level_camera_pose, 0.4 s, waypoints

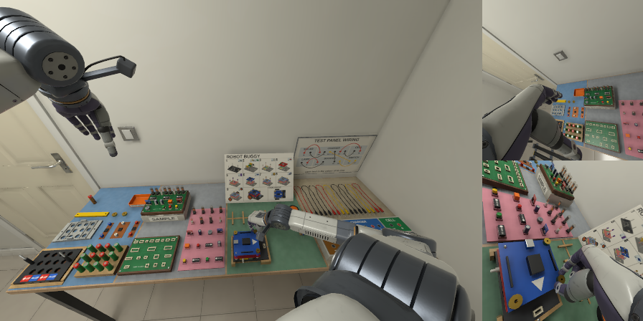R 65 695 421, 1 100 0, -71 0 70, 4, tips 14 34 124, 16 61 125, 7 44 72, -10 40 64, -21 39 58. L -335 198 365, 0 100 0, 61 0 -80, 96, tips 15 12 123, 21 -106 124, 4 -106 125, -13 -107 122, -28 -104 102. Base. Camera 787, 0 57 82, 100 0 0
R516674355501600500429500570004t500500500i500500500m500500500r500500500l500500500 L416550341500600500561500420096t500500500i500500500m500500500r500500500l500500500 B500500500

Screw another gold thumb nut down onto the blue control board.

R517674355501600500512500599000t503513496i502488496m500500496r500500497l501500497 L416549341
